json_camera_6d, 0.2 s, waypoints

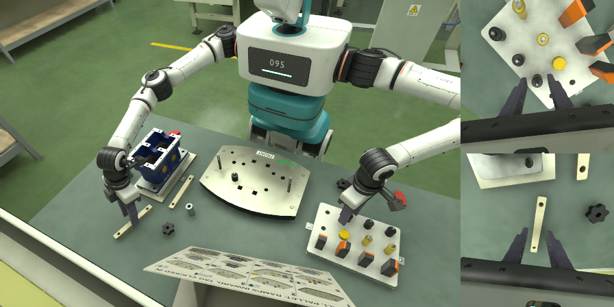R -337 214 853, -5 77 64, 75 45 -48, 42. L 370 194 789, 9 66 75, -82 47 -31, 46. Base. Camera 796, -8 -66 -75
{"right": {"position": [-0.337, 0.214, 0.853], "rotation": [0.659, -0.453, 0.600, 0.750, 0.454, -0.481], "gripper": 0.042}, "left": {"position": [0.370, 0.194, 0.789], "rotation": [0.559, 0.590, -0.583, -0.825, 0.471, -0.313], "gripper": 0.046}, "base": [0.000, 0.000, 0.000]}

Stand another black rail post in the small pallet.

{"right": {"position": [-0.337, 0.214, 0.853], "rotation": [0.659, -0.453, 0.600, 0.750, 0.454, -0.481], "gripper": 0.041}, "left": {"position": [0.372, 0.199, 0.794], "rotation": [0.559, 0.592, -0.580, -0.825, 0.466, -0.320], "gripper": 0.006}, "base": [0.000, 0.000, 0.000]}
